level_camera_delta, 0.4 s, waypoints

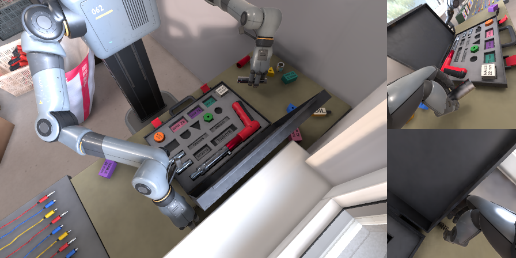R -73 717 60, 0 100 0, 65 0 -76, 28, tips 17 25 124, 26 69 124, 6 69 125, -13 40 67. L 196 677 567, 0 100 0, 15 0 99, 22, tips 16 -27 124, 25 -66 124, 6 -66 125, -13 -42 57. Base. Camera 758, -6 89 45, 100 7 0

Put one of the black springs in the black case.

R501521500500500500496t500503500i500498500m500497500r500500500 L444496405500459499485t502485496i499507498m500508497r500501500 B500500500
